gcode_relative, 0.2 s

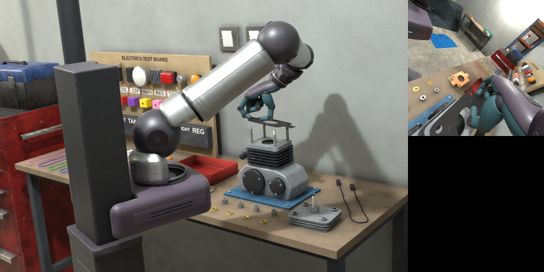R 488 188 1028, -8 10 -99, -62 78 13, 15, tips 18 25 107, 17 65 107, 6 45 63, -10 43 56, -22 41 51. Base. Camera -523 -1169 1451, 50 82 -26, 84 -54 -7

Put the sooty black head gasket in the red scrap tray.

G91 G1 X-0.2 Y0.4 Z0.9 A0.0 B0.0 C0.0 S0.3
